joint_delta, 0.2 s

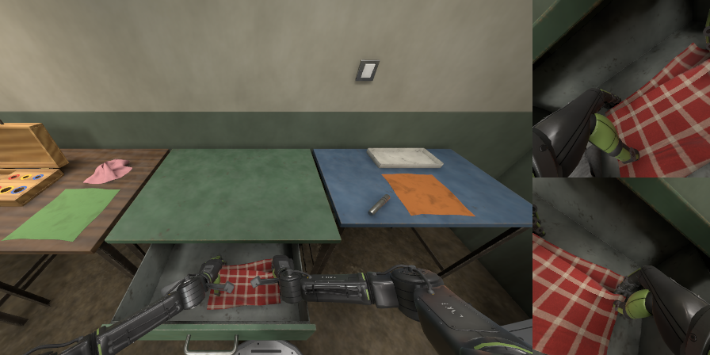R joints 41 25 -98 93 -1 -64 101, 390 -38 653, 1 9 -100, 100 0 1, 4, tips 15 38 125, 24 57 125, 6 58 125, -10 40 66, -21 39 59. L joints 8 40 -55 99 -5 -46 70, 380 181 640, 2 -9 -100, -100 1 -2, 96, tips 15 9 122, 21 -105 125, 4 -106 125, -12 -107 122, -28 -103 103. Torso joints 434. Base. Head 0 41. Camera 105 1 1412, 75 0 -66, 0 -100 0

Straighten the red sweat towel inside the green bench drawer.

R510501491504506498506496t500505500i500495500m500495500r500500500l500500500 L496498501495491505503500t498498500i500499500r500499499l500499499 B500500500
